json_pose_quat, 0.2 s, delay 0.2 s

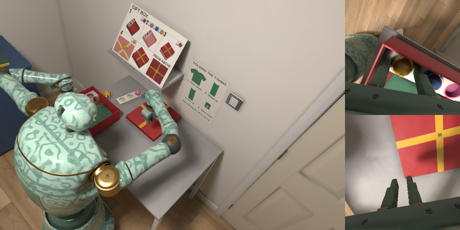R 545 -55 939, 0 1 -100, 100 1 0, 19. L 313 386 856, -1 -1 -100, 96 26 -1, 49. Base. Camera -160 -599 2097, 56 32 -77, 65 -74 16
{"right": {"position": [0.545, -0.055, 0.939], "rotation": [0.001, -0.704, -0.710, -0.003], "gripper": 0.019}, "left": {"position": [0.313, 0.386, 0.856], "rotation": [0.000, 0.606, 0.795, -0.005], "gripper": 0.049}, "base": [0.000, 0.000, 0.000]}

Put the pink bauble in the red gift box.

{"left": {"position": [0.313, 0.386, 0.891], "rotation": [0.001, 0.603, 0.798, -0.005]}}
